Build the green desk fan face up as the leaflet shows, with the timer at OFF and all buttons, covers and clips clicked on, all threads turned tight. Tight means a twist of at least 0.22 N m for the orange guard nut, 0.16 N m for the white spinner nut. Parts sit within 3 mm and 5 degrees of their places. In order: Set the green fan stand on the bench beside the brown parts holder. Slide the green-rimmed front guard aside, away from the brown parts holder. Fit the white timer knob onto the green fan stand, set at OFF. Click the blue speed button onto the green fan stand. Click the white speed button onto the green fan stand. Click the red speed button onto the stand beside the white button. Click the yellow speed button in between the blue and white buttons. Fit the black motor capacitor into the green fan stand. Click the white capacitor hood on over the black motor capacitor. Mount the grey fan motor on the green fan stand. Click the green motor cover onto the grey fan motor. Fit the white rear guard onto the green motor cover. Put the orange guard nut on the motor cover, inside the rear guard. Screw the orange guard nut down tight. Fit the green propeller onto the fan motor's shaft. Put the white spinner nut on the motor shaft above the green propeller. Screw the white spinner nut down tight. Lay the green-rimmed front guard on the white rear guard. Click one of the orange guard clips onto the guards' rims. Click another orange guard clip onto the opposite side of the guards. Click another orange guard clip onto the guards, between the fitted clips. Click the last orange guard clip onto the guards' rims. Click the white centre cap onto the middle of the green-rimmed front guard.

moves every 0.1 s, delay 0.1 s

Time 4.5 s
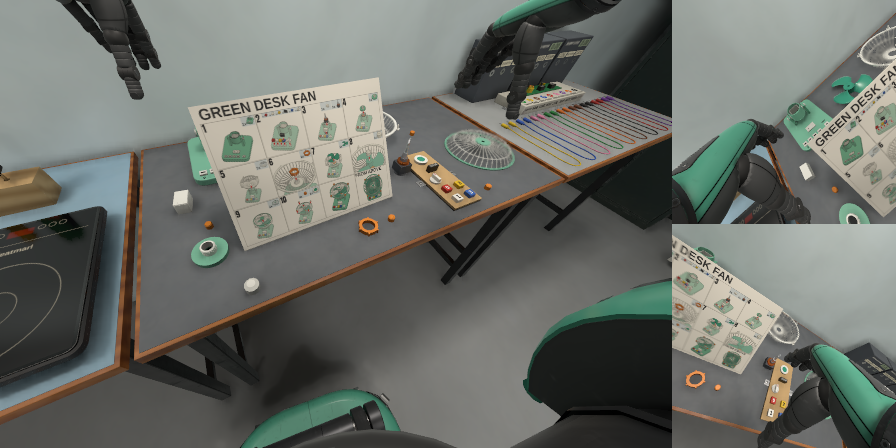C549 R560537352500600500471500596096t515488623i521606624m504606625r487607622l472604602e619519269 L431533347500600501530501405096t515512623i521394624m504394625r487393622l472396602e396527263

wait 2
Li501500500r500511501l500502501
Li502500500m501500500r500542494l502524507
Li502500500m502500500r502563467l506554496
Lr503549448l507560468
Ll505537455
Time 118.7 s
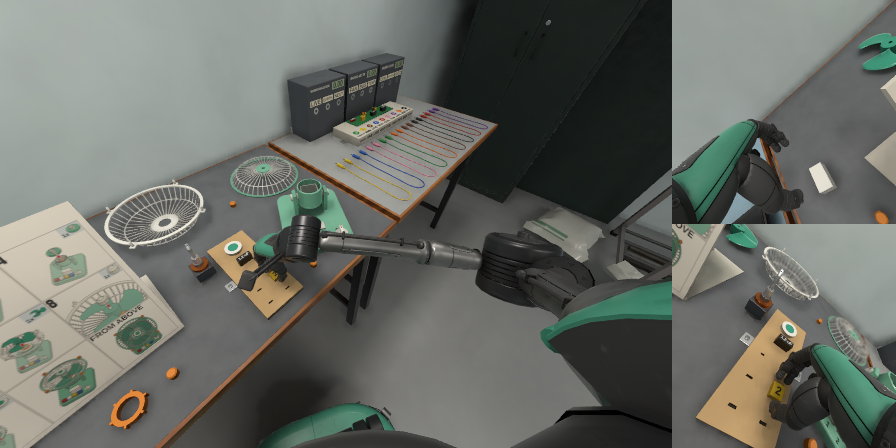C546 R466625327500600501426499567027t515525624i524567626m507568625r490541566l479539559e570577301 L298591233500600500566500425062t515492624i524414626m506415625r490460566l479460559e384529173

R500501500t500501500i499499500m500499500
Rt500504499i499497499m499498499
Rt501510497i499494498m499496498r500500497l500500498
R501499500t501514496i499492498m499493497
R501495500r500500497l501500497
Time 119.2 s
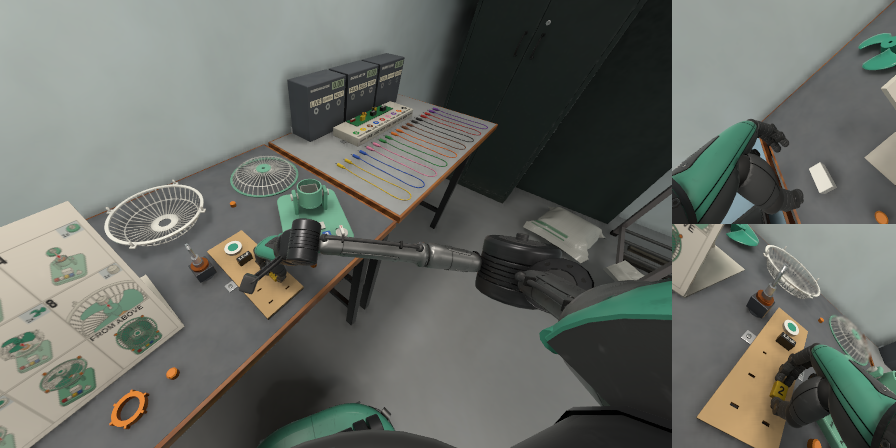C546 R466626327500600501426499567020t515530624i524564625m506565625r490541564l479539558e569577301 L298591233500600500566500425062t515492624i524414626m506415625r490460566l479460559e384529173

R501491500t501513496i499491497m500492497r500500497
R500492500l501501498
R500496500m500493498r500500497l500500498
Rt501514496i499493498m500494498l500500498
Rr499500497l500500498
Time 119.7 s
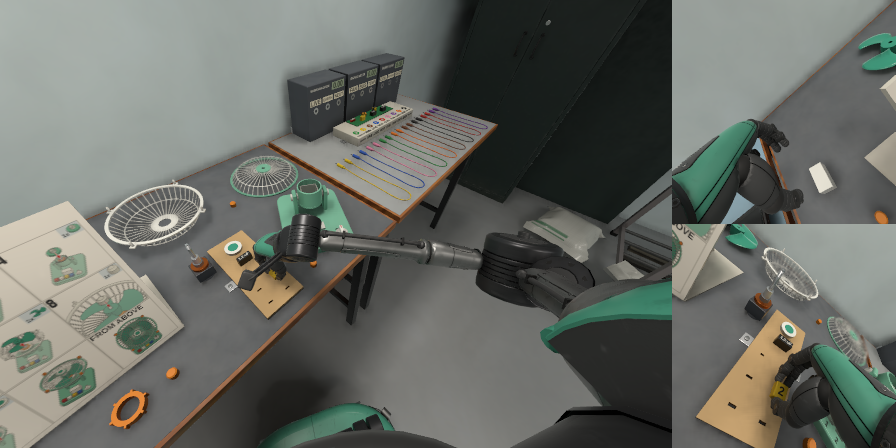C546 R466623328500600501426499567019t515529624i524563625m506564625r491540560l479540555e570576302 L298591233500600500566500425062t515492624i524414626m506415625r490460566l479460559e384529173

R501498501500501500500
R506488506500505500500r500501498l500501498
R512478513500509500500
R518475521500513500500
R523479526499516500500r499501499l500501499
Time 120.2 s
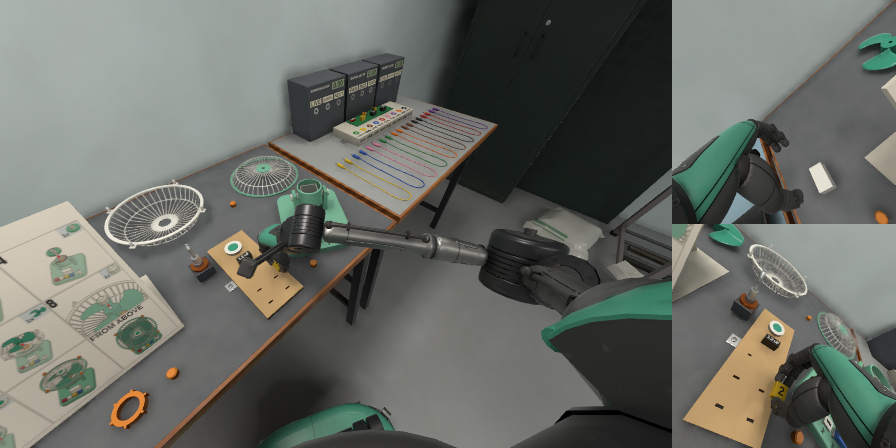C546 R470616333500600501434499575019t515529624i524563625m506564625r490541557l479541552e572574303 L298591233500600500566500425062t515492624i524414626m506415625r490460566l479460559e384529173

R525484529499518500500
R525487529500518500500
R525489529500517499500r500502499e507491503
R526492530500517499500
R525501529500516499500
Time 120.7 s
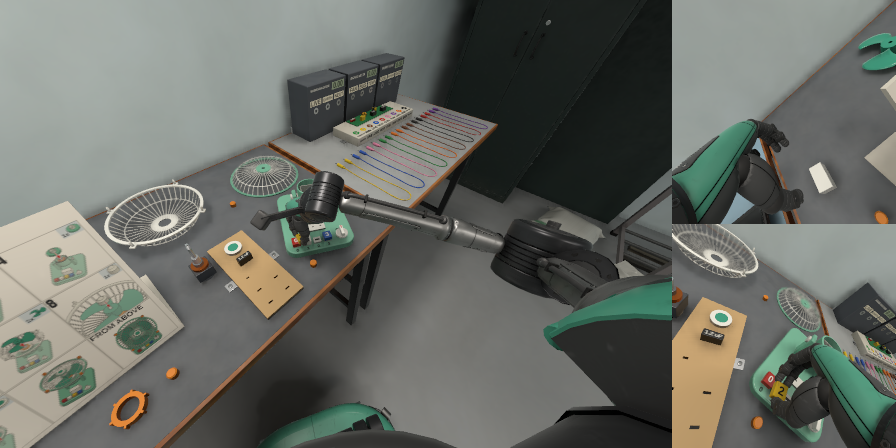C546 R482610346500600500458500591019t515529624i524563625m506564625r490543556l478542551e575571303 L298591233500600500566500425062t515492624i524414626m506415625r490460566l479460559e384529173

R522510525500513500500
R513514515500508500500
R505512505
R500507500
hold
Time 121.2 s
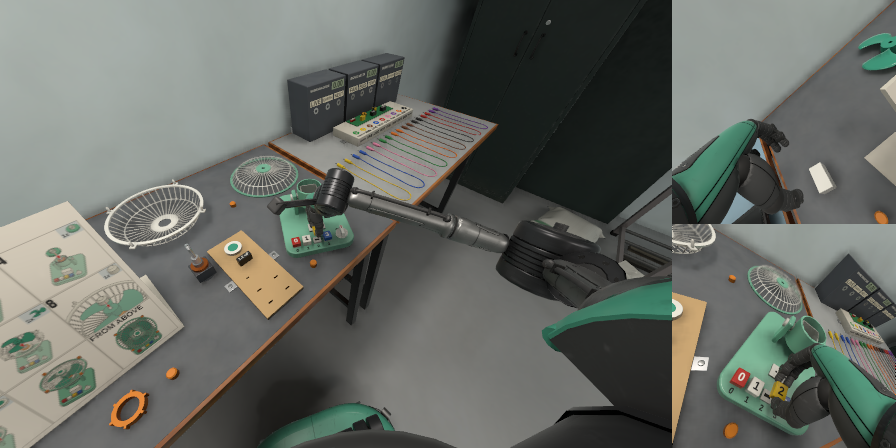C546 R490615355500600500473500596019t515529624i524563625m506564625r490543556l478542551e577571302 L298591233500600500566500425062t515492624i524414626m506415625r490460566l479460559e384529173

hold
hold
R500502498501500500500t502524492i498488496m499490496r500499501
R500505497501500501500t504535485i497482494m499484493
R500509498t504535484i497482493
R500510499t504534485i497481493m499483493r500501499
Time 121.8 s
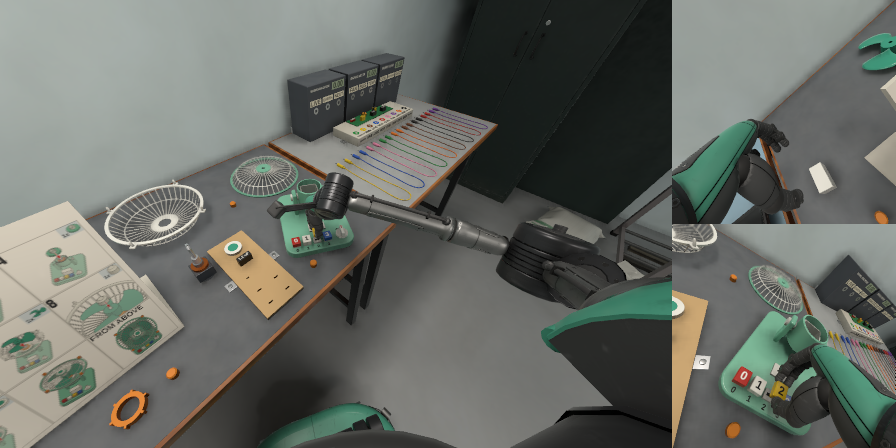C546 R489616354500600501473499596018t515530624i523563625m506564625r490542556l478542551e578572302 L298591233500600500566500425062t515492624i524414626m506415625r490460566l479460559e384529173

R500511500t503530488i498483494m499485494
R500510500t503526490i499485495m500487495
R500507500t502520493i499488496m501490496
Rt501515495i499491497m500493497
Rt501511497i499493498m500495498
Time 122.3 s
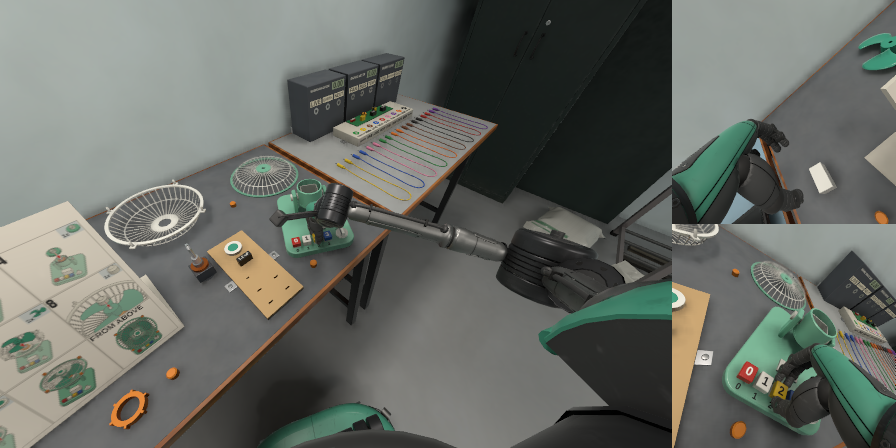C546 R489621354499600501473499596018t515530624i524563625m507564625r490543556l478542551e577574301 L298591233500600500566500425062t515492624i524414626m506415625r490460566l479460559e384529173

Rt501514497i499492498m499494498
Rt503527490i497485495m499487495r500499501l500500501
Rt505540480i496478491m499480490
Rt506541479
Rt506541479i497477491m498479490r500501499
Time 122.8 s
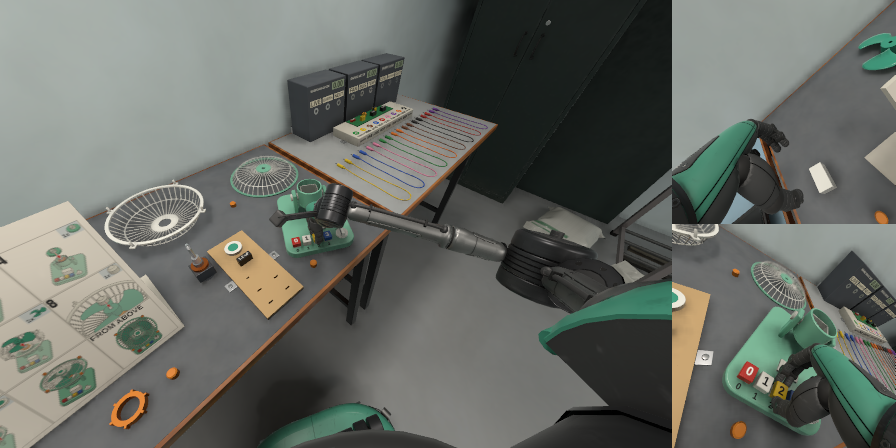C546 R489621354499600501473499596017t515531624i523563625m508563625r490542557l478542552e577574301 L298591233500600500566500425062t515492624i524414626m506415625r490460566l479460559e384529173

R501504500l500500499
R501508501t505540480
R502512501t505537482i498478491m501481491
R503516501t504535483i498480492m501483492
R503519501t504533486i497482494m500484493
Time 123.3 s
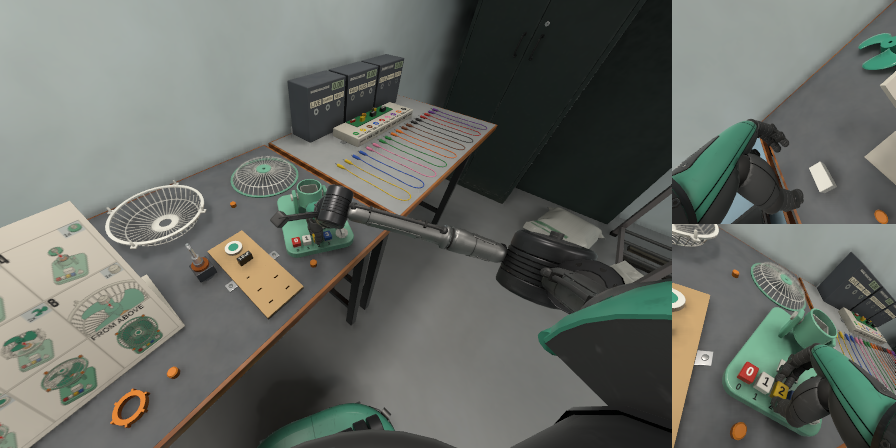C546 R489621355499600502473498596017t515530624i525562625m507563625r490543556l478542551e577574301 L298591233500600501566500425062t515492624i524414626m506415625r490460566l479460559e384530174

R503522501t503531487i496484494m499486494
R504521501t504534486i497483494m500485494
R504518500t505537483i498482493m499484493
R502508499t506541481i497480492m499482492
R501500499t506542480e500497503
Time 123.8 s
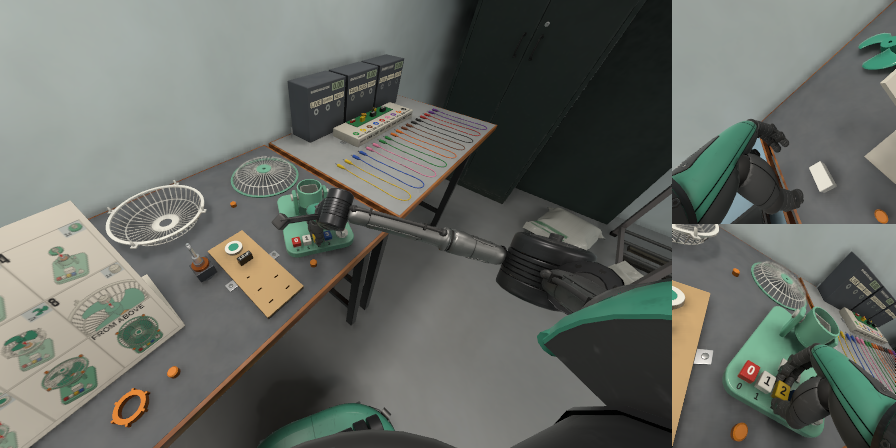C546 R489623355498600502473498596017t515529624i524561625m506562624r490543556l478542551e577575301 L298591233500600500566500425062t515492624i524414626m506415625r490460566l479460559e384530174

R500499499t506542479i497479491m499481491
Rt506541480
Rt505538482i498481492m498483492
Rt504536484i497482493m499484493
Rt503527490i498487495m499488495
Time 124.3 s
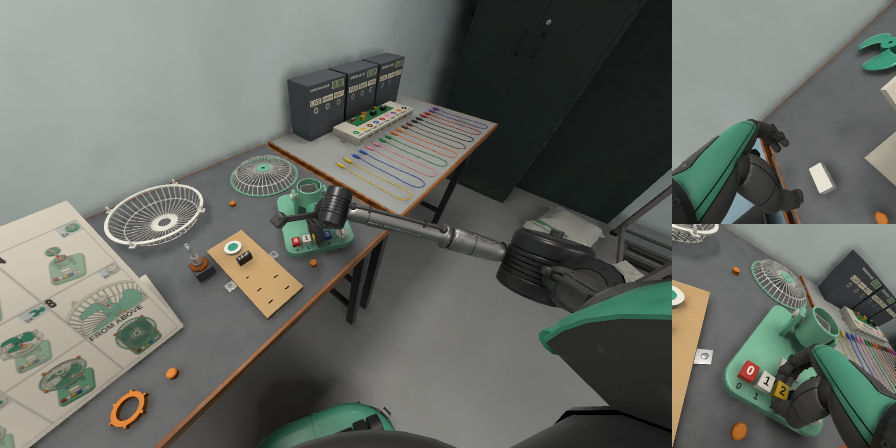C546 R489622354499600501473499596017t515529624i524562625m507562624r490543556l478542551e577573301 L298591233500600500566500425062t515492624i524414626m506415625r490460566l479460559e384529173

R500499499t501510498i499495499m499496499
Rt500499500i500501500m499500500
R500497499
R500496499
R500495499
R500495499t500504499i499497499m500499499r500497510l501498508
Rr500497508l501498507
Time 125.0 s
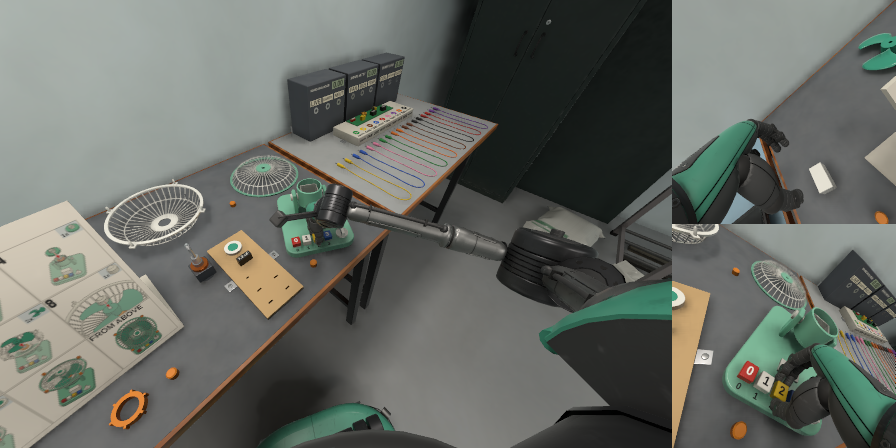C546 R489621354499600501473499596022t515527624i524564626m506565625r490543556l478542551e577573301 L298591233500600500566500425062t515492624i524414626m506415625r490460566l479460559e384529172

Rm500498499
R500498500r499500500l501500500
Rt501503500
Rt500502500i500498500r500500499l500500499
Rt500501500i500499500m500499500r501500500l499500500
Rt500500499i500501500m500501500l500500501
Rt500499500i500502500m500502500r500500501
Rt500498500i500502500m500503500
Rt500497500i500503500m500503500
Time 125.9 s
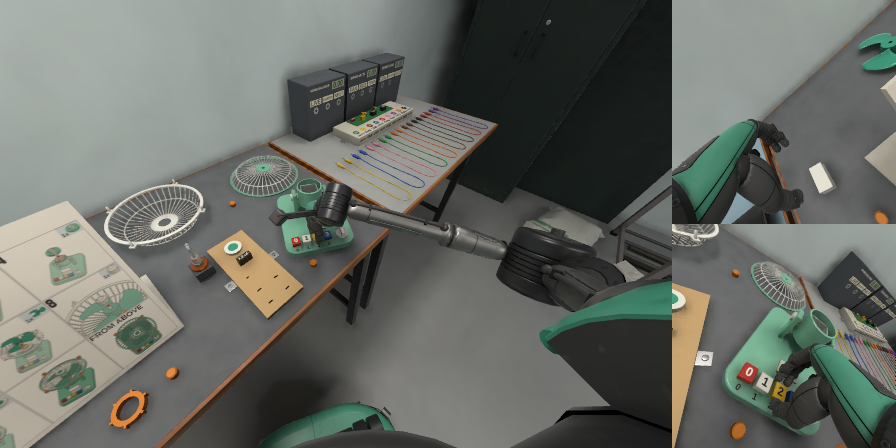C546 R489620354499600501473499596025t515527624i524566626m507567625r490540564l479540558e577573301 L298591233500600500566500425062t515492624i524414626m506415625r490460566l479460559e384529173

R501500500t500498500i500503500r500500501
Rl500500501
Rr500500502
Rl500500501
R500499500
R500493500
R498486499500499500500t501502500i500497499m500497500
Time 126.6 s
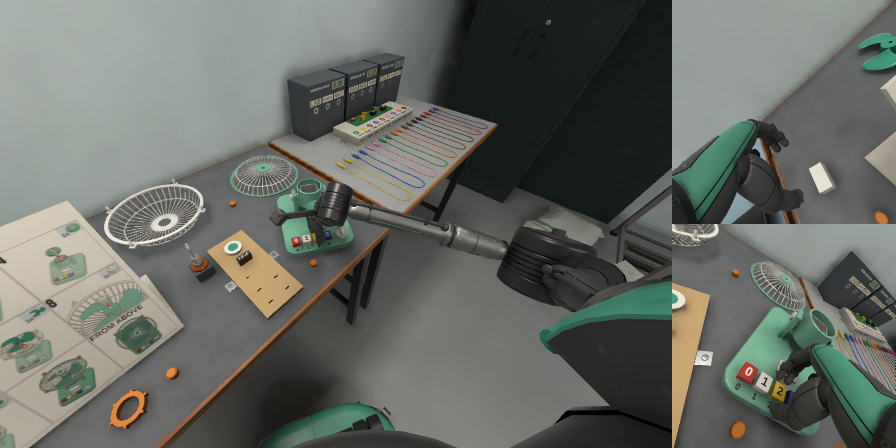C546 R489620354499600501473499596029t514525624i524569626m507569625r490540566l478540559e578573301 L298591233500600500566500425062t515492624i524414626m506415625r490460566l479460559e384529173

R487479495502495500500m500499500
R473476490504491501500t501502500m500499500r500500498l501500499
R461480485506486502500t500499500i500501500r499500500l501500501
R456486483507484503500t500501500i500500501m500498500r500500499l501500500e481500507
R454492482507482503500i500500501r500500499l500500499
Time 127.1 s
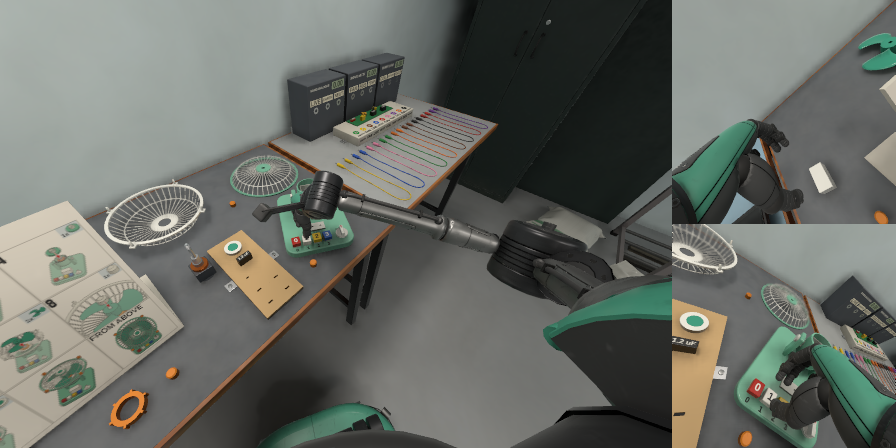C546 R480611351498600506462494592025t515527624i524567625m507568625r490540565l479540559e573572304 L298591233500600500566500425062t515492624i524414626m506415625r490460566l479460559e384529173

R455494482506482504500t500502500i500499500r500500498l500500498
R455497482506482504500t500501500i500498499r500500501l500500501
R455501483506483505500i500499500
R457509484505485505500
R465516487504488504500e482506498
